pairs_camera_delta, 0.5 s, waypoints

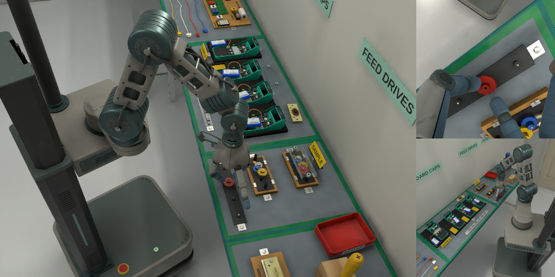R 65 115 1221, -2 67 74, 93 -26 26, 25, tips 0 -23 158, 124 0 138, 0 22 158, -124 0 139. Base. Camera 1021, 1 -67 -74

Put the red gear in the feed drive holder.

position x=+0 y=+11 z=+12 grip=+1 thumb thumb_x=+0 thumb_y=+0 thumb_z=+0 index index_x=+0 index_y=+0 index_z=+1 middle middle_x=+0 middle_y=+1 middle_z=+0 ring ring_x=+0 ring_y=+0 ring_z=+0 | base forward=+0 left=+0 turn_left=+0.0
